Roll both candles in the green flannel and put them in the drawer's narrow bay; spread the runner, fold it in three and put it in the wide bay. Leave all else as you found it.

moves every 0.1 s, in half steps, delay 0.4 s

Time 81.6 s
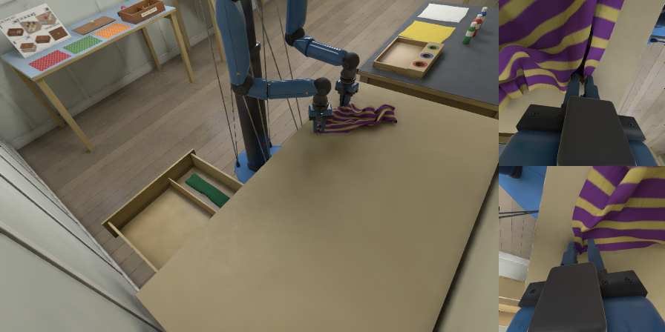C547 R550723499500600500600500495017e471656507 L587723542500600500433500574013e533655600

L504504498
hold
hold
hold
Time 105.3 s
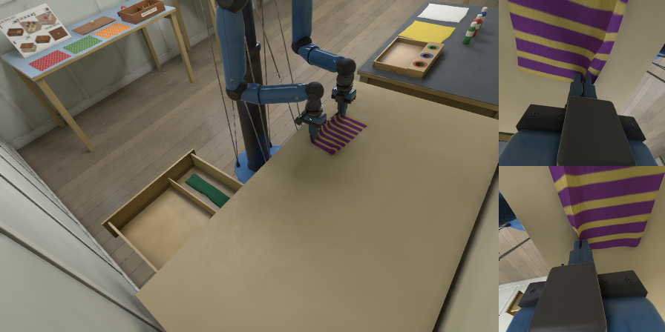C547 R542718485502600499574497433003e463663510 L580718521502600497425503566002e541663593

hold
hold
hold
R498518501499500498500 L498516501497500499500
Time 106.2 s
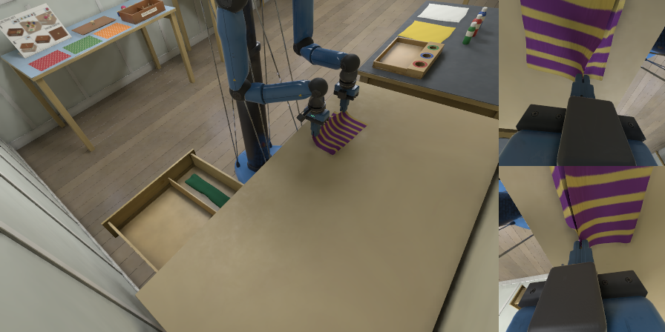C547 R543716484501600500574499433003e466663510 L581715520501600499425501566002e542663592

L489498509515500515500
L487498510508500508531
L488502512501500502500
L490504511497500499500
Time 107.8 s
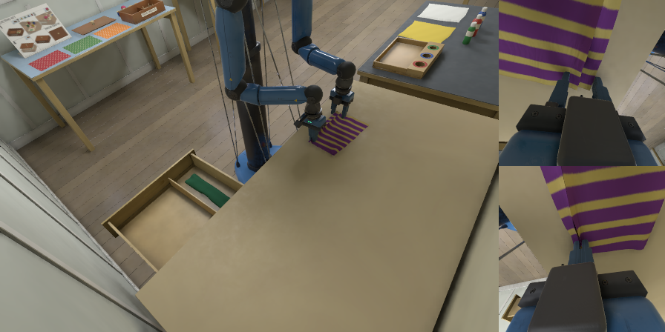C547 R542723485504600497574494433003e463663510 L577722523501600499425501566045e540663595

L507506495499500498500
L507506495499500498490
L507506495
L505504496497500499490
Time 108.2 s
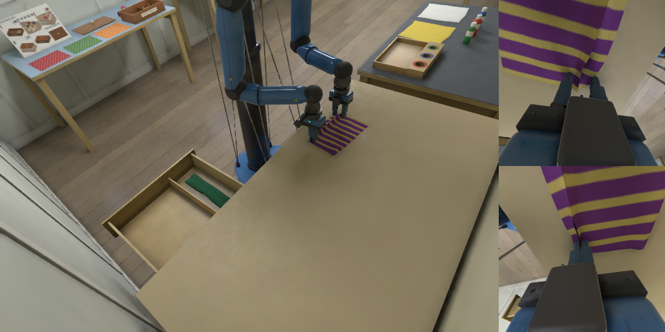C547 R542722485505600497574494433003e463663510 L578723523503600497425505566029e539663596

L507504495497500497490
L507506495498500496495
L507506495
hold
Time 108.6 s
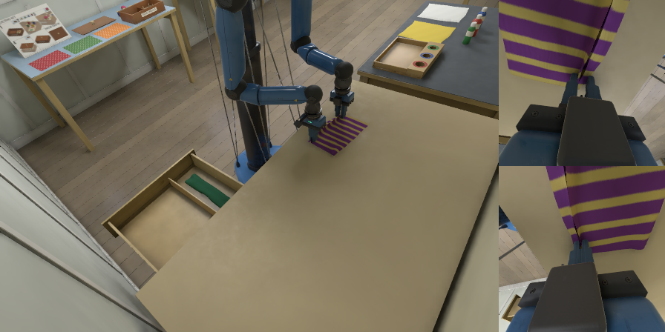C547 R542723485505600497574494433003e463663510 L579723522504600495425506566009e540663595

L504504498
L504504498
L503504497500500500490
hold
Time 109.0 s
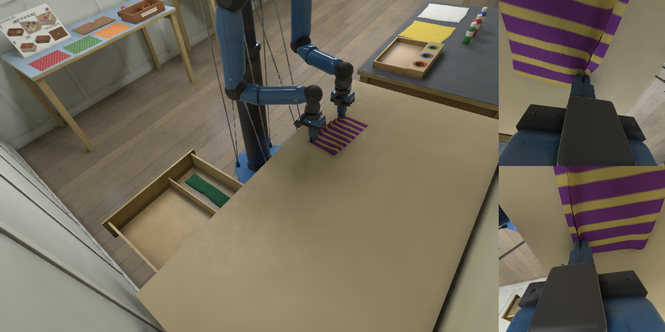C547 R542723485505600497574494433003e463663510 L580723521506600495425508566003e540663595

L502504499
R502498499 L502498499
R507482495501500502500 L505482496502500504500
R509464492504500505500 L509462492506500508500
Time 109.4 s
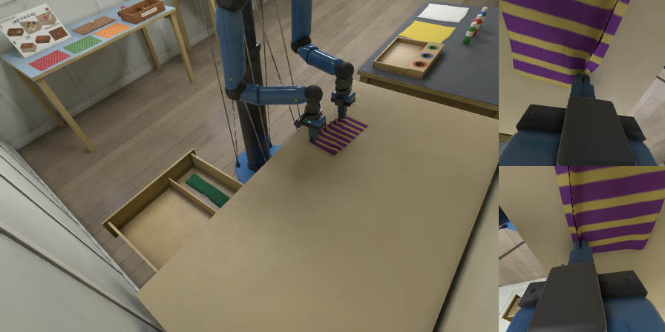C547 R542723485505600497574494433003e463663510 L581723520506600494425508566003e540663595

R511456491505500507500 L511454491508500509500
R511460491505500507500 L509458492508500508500
R506476493 L505474496
hold
hold
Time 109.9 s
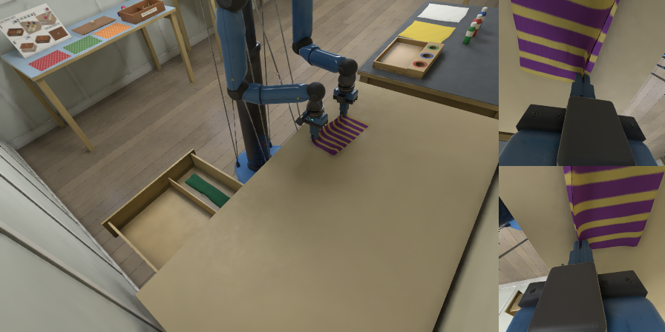C547 R543716484502600499574498433003e467663509 L582716519501600498425502566003e542664590

hold
R511486491498500496500 L510484489498500496500
R525468478494500492500 L524468476494502492500
R537452466491502489500 L539452465491502489500
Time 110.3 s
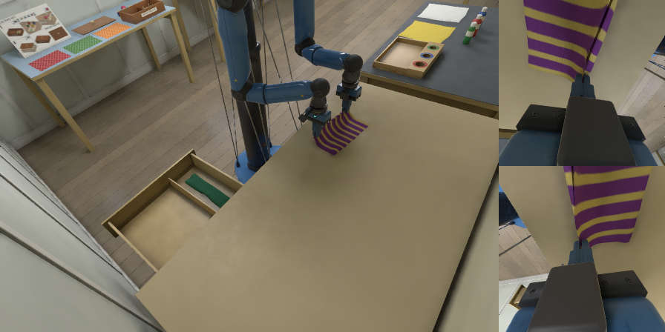C547 R544713483500600500574500433003e469663509 L583713519500600500425500566003e544663588

R547442458487504486500 L548442459489502485500
R553436452486504484500 L553436451489502485500
R558434448489502485500 L557434446490504487500
R561438445490504487500 L561438445491504489500
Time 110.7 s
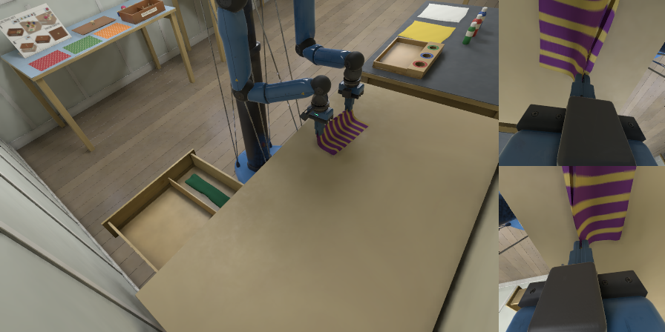C547 R549707478506600496574493433003e472663508 L588707514505600495426507567003e545663585

R564442441491504489500 L564442441494504492500
R565452439495504493500 L567450438496504495500
R568462437499504498500 L570462436499504498500
R572476435504504505500 L571478434503504503500
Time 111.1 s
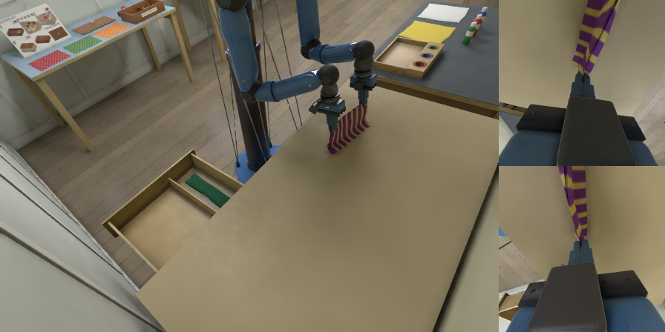C547 R562693467516598487570479432003e483663503 L600693503515598487429519568003e552662574

R573488433507504510500 L573488433505504507500
R568494437507504512500 L570494436506504508500
R563496444507504510500 L562498442506504508500
R549498457506504508500 L548498455503504507500
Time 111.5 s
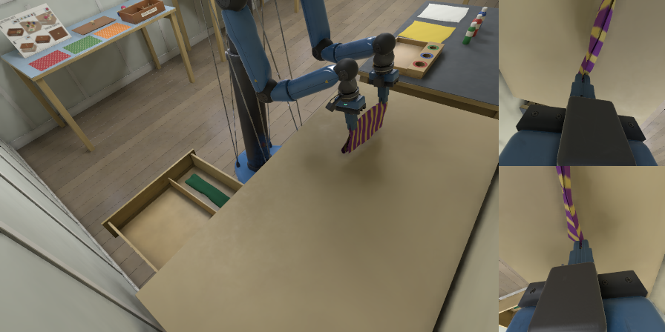C547 R575685455518597486568477431003e495660497 L613685491516598487431521570003e561657562

R533498470504502505500 L533496470502502505500
R515498485503502501500 L516498486
L503498497
R499498503500500500500
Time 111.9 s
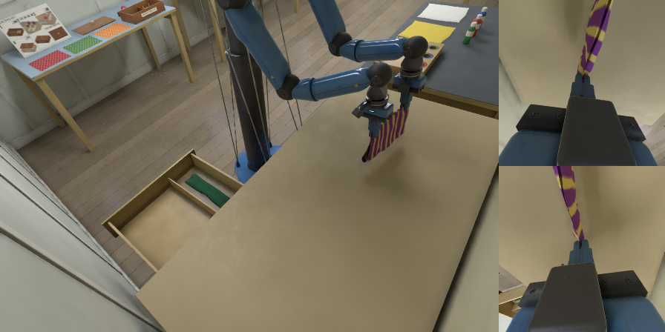C547 R590684441508599492567488427003e518648483 L629684476508599491432512573003e577643544

hold
hold
R500500500
hold
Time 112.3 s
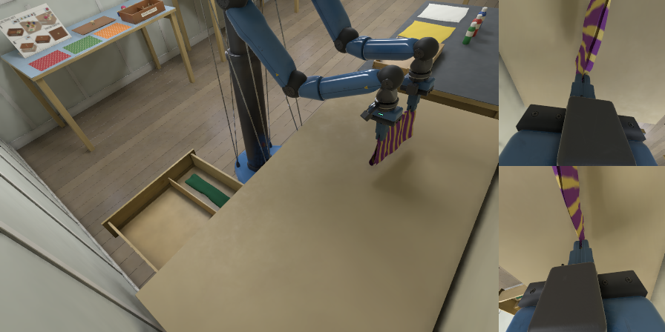C547 R592684439507599493567490426003e521646481 L631683474507599492432511573003e580640541

hold
hold
B500500498
B501498493
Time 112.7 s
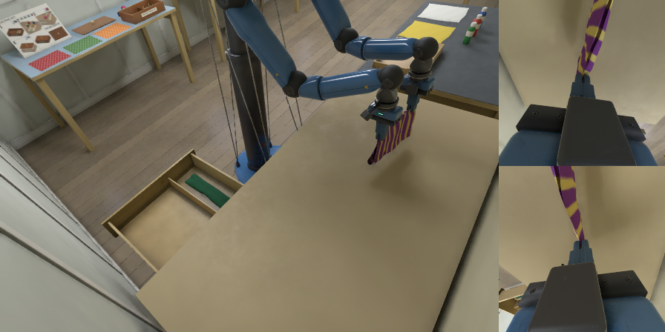C547 R593684439507599493567490427003e521646481 L631684474507599492432511573003e580640541

B502496486
B504494479
B505492472
B506490464
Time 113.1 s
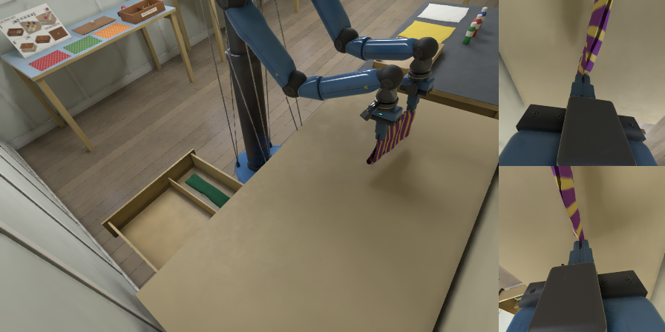C547 R591683438507599493566490426003e520646480 L630683473507599492433511573003e579640540

B506488457
B507487452
B508485446
B509483440
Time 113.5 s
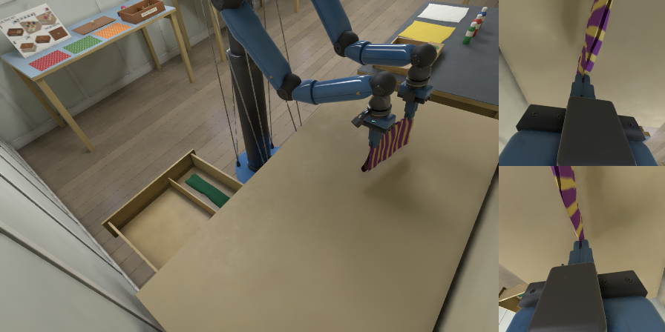C547 R580684426506599492560490421003e513646474 L622684458506599491439511579003e577640529

B510482435
B511481431
B511480427
B511478425
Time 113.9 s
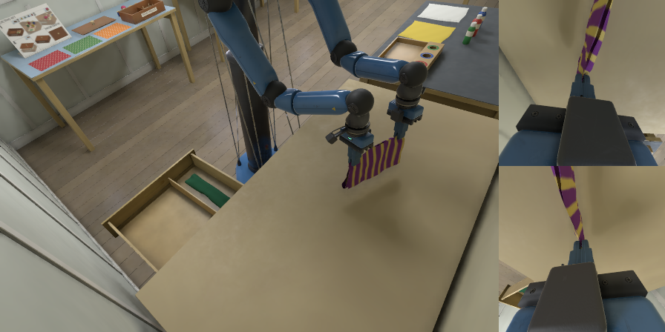C547 R555683407505599491546490412003e496646465 L602684431504599490453511588003e568640509

B511478422
B512477419
B512477418
B512477417
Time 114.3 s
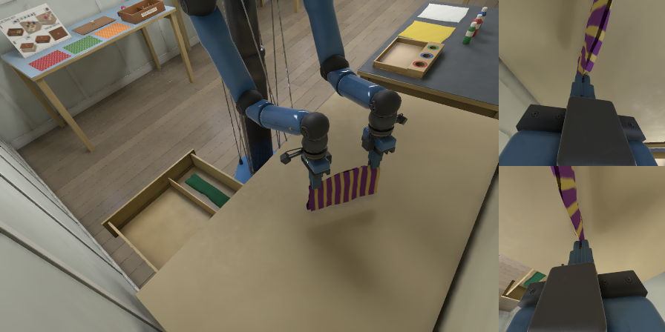C547 R517684386503600491526490404003e473646457 L568684400502599490473510596003e553640483

L500498500500502500500 B512477417
L501498502 B512477418
B511477420
B511478422
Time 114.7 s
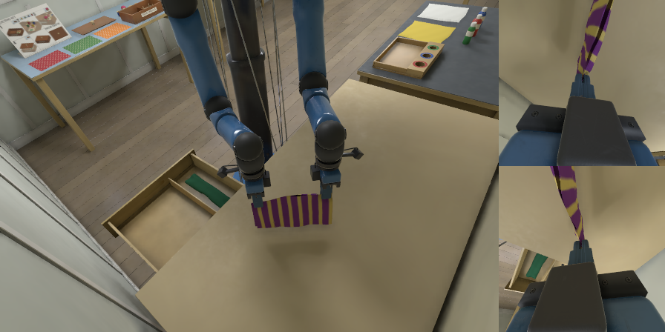C547 R470684375501600490501490400003e444646454 L522684375500599490498510599003e528640460

B511479424
B511480427
B510481431
B510482436
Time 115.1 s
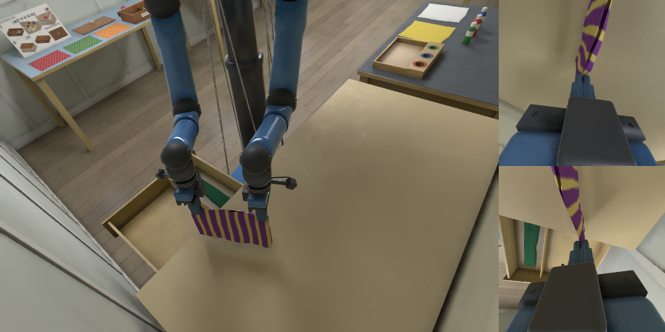C547 R421684375498600490476490403003e416646458 L472684363497599490524510597003e499640443

B509483441
B508485446
B507487452
B507489458
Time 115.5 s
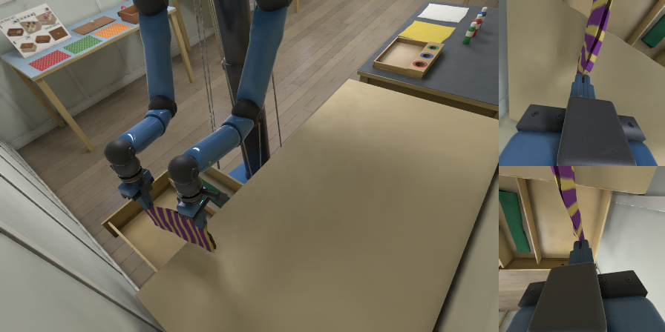C547 R381684385496600491456490411003e394646468 L428684362495599491544510589003e472640435

B506490465
B505492471
B503494479
B502497486
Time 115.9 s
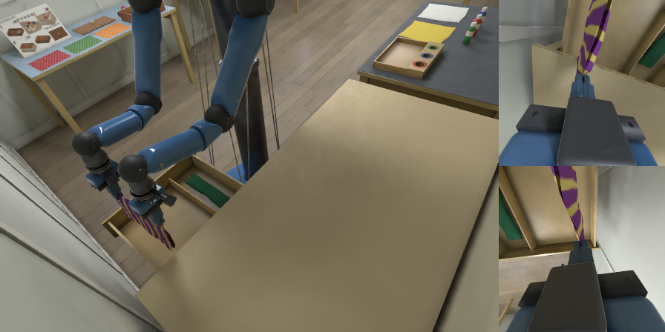C547 R354684398495599491443490418003e379646477 L397684368494599492557510582003e451640433

B501499493
hold
hold
hold
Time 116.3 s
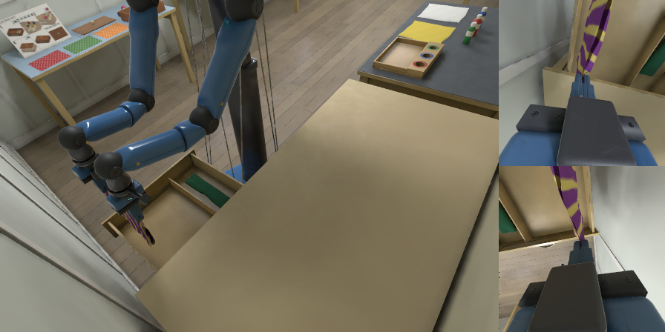C547 R343684404494600492438490422003e374646481 L384684371493599492562510578003e443640433

hold
hold
hold
hold
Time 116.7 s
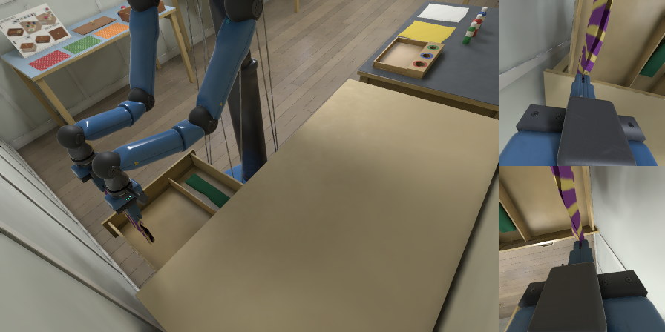C547 R343684405494599492438490423003e373646482 L383684372493599492562511577003e442640433

hold
hold
hold
hold
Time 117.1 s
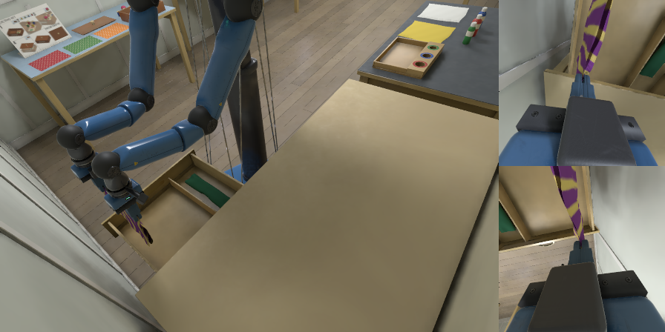C547 R342684405494599492437490423003e373646482 L383684372493599492562511577003e442640433

R500506500e500506500 L500506500e500506500
R500520500e500520500 L500520500e500520500
R501536502e500536500 L500536500e500536500
R500546500e501544502 L500546500e501544502
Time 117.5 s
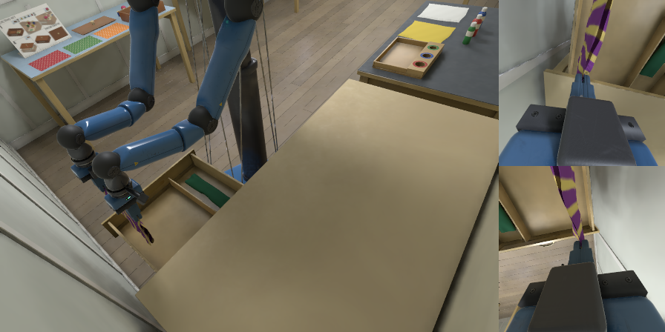C547 R342684405494599492437490423003e373646482 L383684372493599492562511577003e442640433

R500550500e501544502 L500550500e501544502
R500546500e501542502 L500546500e501542502
R501536502e500540500 L501536502e500540500
R501520502e499532498 L501520502e499534498
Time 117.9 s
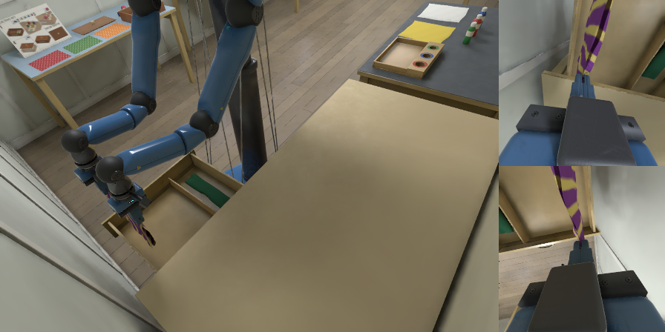C547 R342691405494599492437490423003e373652482 L383691372493599492562511577003e442647433

hold
R500498500
hold
hold
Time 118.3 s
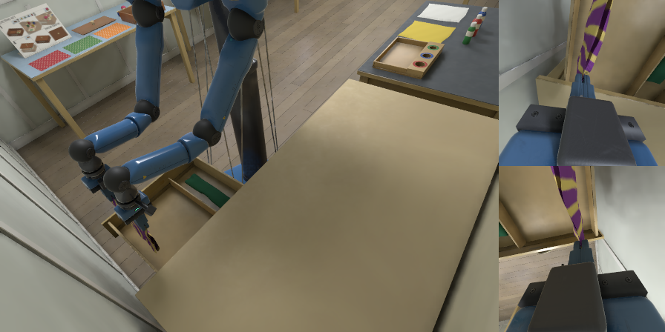C547 R342699405494599492437490423003e373661482 L383699372493599492562510577003e442655433

hold
hold
hold
hold
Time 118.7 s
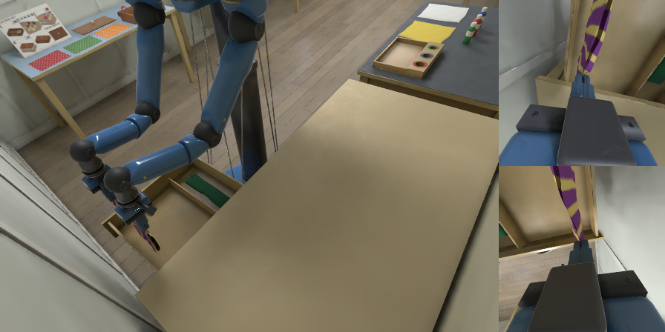C547 R342699405494599492437490423003e373661482 L383699372493599492562511577003e442655433

hold
R496522502495500504500 L498522501495500504500
R493550503489500509500 L493548503489500509500
R489576505482502514500 L489576505481502513500
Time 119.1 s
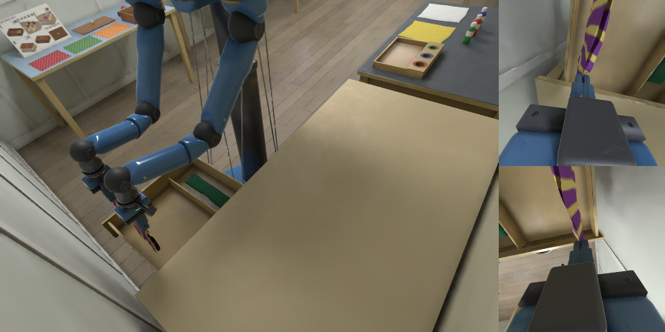C547 R342699405494599492437490423003e373661482 L383699372493599492562511577003e442655433

R489590509479502518500 L488590507479502516500
R501596522484502514500 L500598520484502514500
R517594534 L515596533
R535586550510500493500 L535586550508500492500
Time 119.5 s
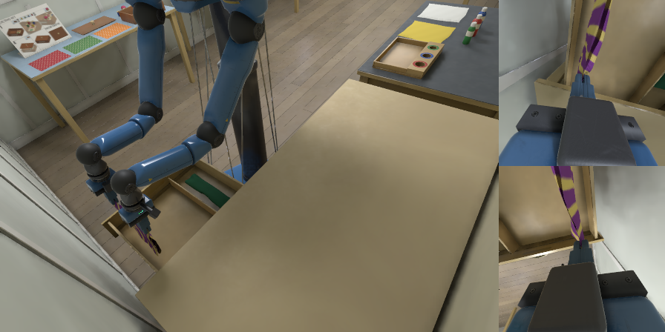C547 R341709405488598484438480424003e375666488 L381709372487598485562520576003e445660438

R550574563524500481500 L552574563523500479500
R555564565536500469500 L555564565536500469500
R552558563543500464500 L552558563543500464500
R539542548536500469500 L539542548538500468500
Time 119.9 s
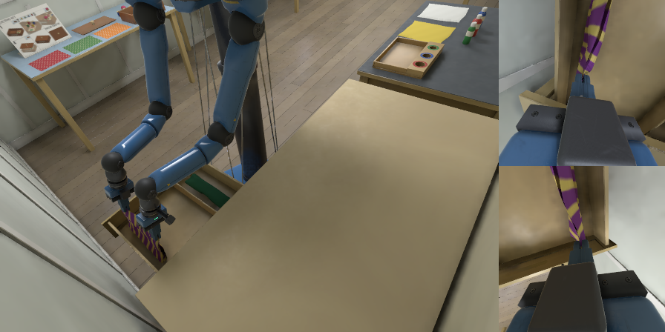C547 R343727411483596479439473426003e379671498 L383728378482596479561527574003e450666444

R529532535529500476500 L529530535531500476500
R526526530525500478500 L526526530526500480500
R525526528522500481500 L525526528521500482500
R520534526 L522534525511500491500
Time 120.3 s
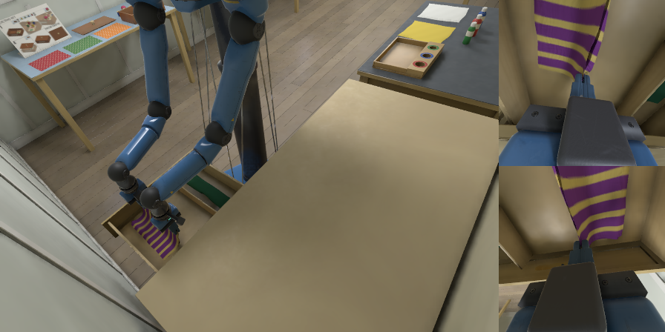C547 R355742426507599509437511423003e378669495 L395742392508599509563488577003e446662441

R518540521500500500500 L519540522502502499500
R513530514490500507500 L514530516491500508500
R508514509484500514500 L507516510484500514500
R506508508481500517500 L506508508482500514500
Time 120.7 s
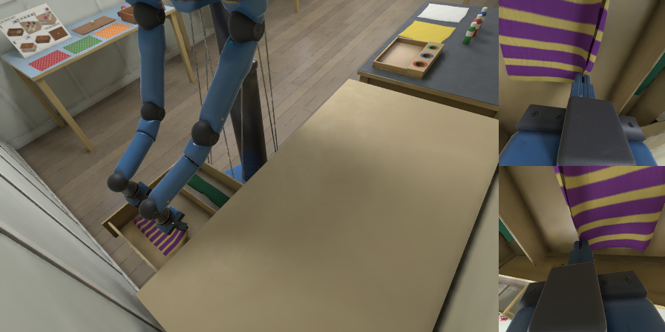C547 R360748431519595523439530427003e375666489 L400748398519595523561470574003e440655434

R503508507479500518500 L504506505479500518500
R504508505478500519500 L504508505476500519500
R503506503479500518500 L504508505479500518500
R502504504489500509500 L503504503489500509500
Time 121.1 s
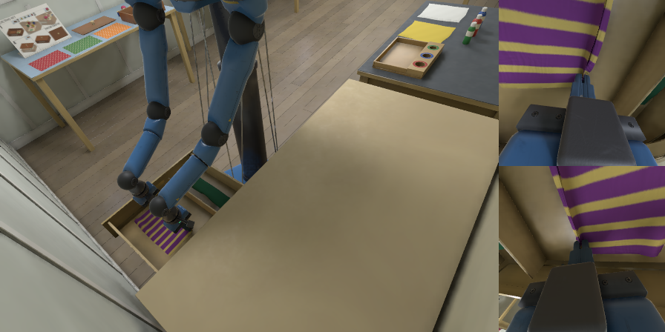C547 R362754434511598514437518424003e380671498 L402754401512598514563482576003e449665443

R501502502496500502500
hold
hold
hold
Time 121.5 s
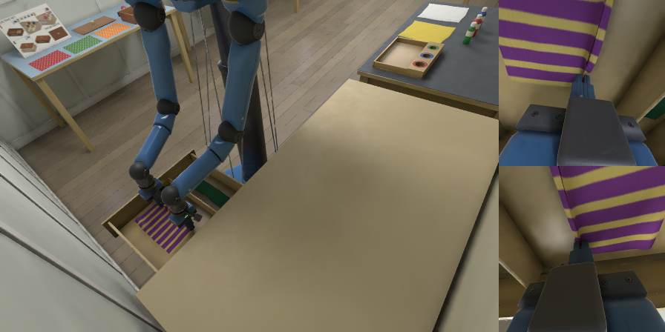C547 R363755435500600500436500423003e385675509 L403754402500600500564500577003e459672454

R502504505493500505510 L505504507493500505510
R507506510489500509521 L509506511489500509521
R511504515 L513506514
R509506516500500500531 L512506512500500500531
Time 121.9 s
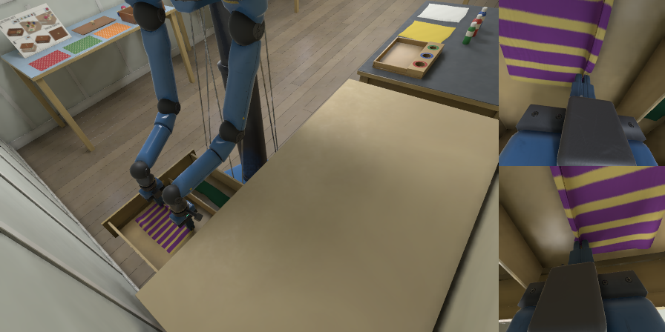C547 R363755435500600500436500423003e385676509 L403755402500600500564500577003e459672454

R507506512504500498500 L510506509503500497500
R507506512505500498520 L512506508505500496513
R507506512 L513506510
R506506513 L510506509
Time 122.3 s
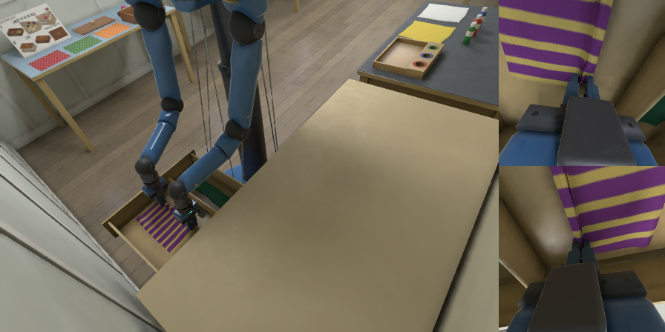C547 R365755438496600495436493423023e387677515 L405755404496600495563507577030e464675459

R504506509502500499500 L508506508
hold
hold
R501502502 L500502500
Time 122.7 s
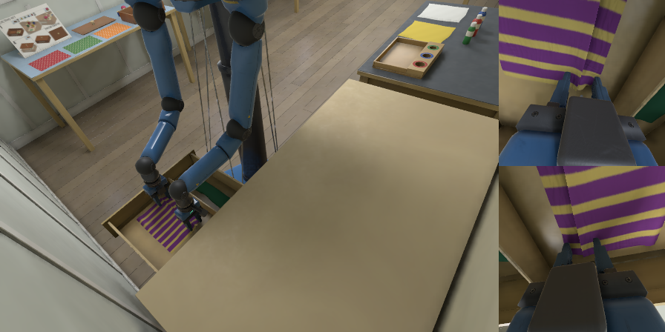C547 R366755439497600497436496423043e387677516 L407755405497600497563504577043e465675459

R503486501502500499500 L501486502503500497500
R502462499503500497500 L499462503
R500436496 L495436498
R498422495498500501500 L494422496
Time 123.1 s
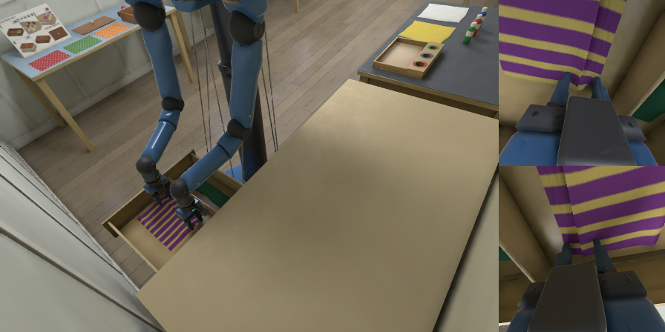C547 R366755440498600498436497423043e387677516 L407755406497600497563504577043e466675460

R494414492495500504500 L492414492497500503500
R492408486492500508505 L491410489492502508504
R489408485489500509500 L490408487489500509500
R487408486488500512513 L487408486487500510512
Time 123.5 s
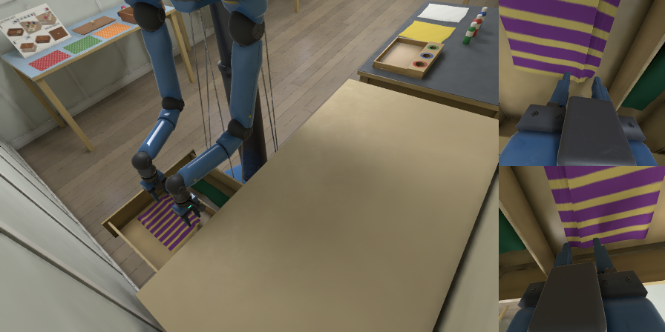C547 R366745439499600498436498423043e388678517 L407745406499600498563503577043e466676461

R487410486486500513500 L486410484485500511500
R486416484484500514517 L486416484484500514516
R487432486486500513500 L487432486486500513500
R492452491489500509500 L492452491489500509500
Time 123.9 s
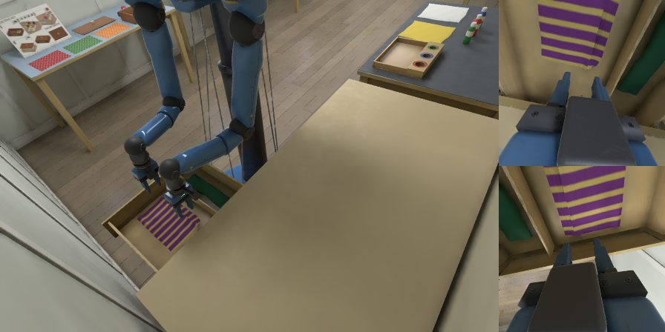C547 R364725437493599491437489424043e388678518 L405725403493599491563511577043e468676462

R498476495493500505500 L495474493493500505500
R499494498
hold
hold
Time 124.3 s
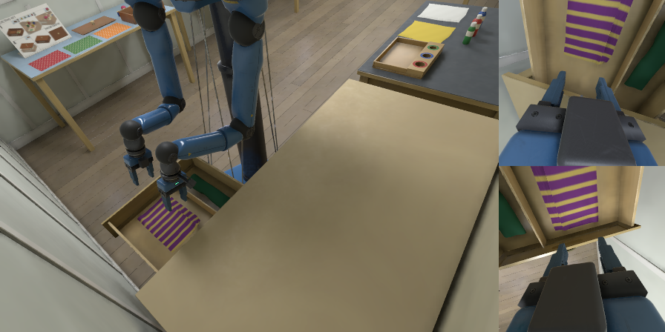C547 R361708434484597481438475425060e388678518 L402708400484597481562525575060e468676463

hold
hold
R500498500
hold
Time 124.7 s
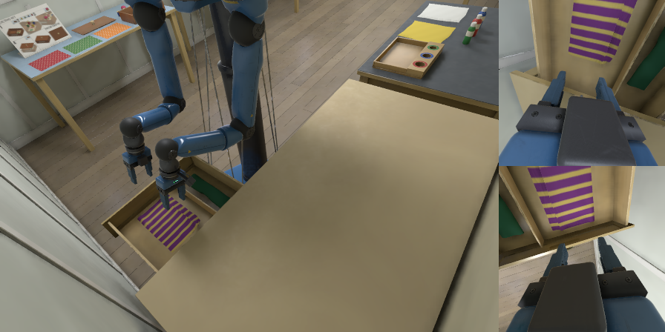C547 R361706433483596479439473426060e389678519 L402706400482596479561528574060e468676463

hold
hold
hold
hold
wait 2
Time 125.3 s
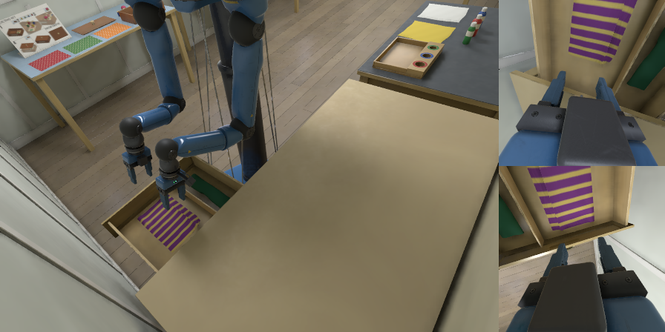C547 R361706433483596479439473426060e388678519 L402706400482596479561528574060e468676463

hold
hold
hold
hold
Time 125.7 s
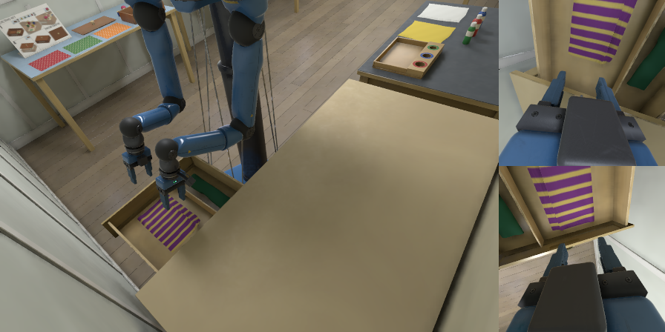C547 R361706433483596479439473426060e388678519 L402706400482596479561528574060e468676463

hold
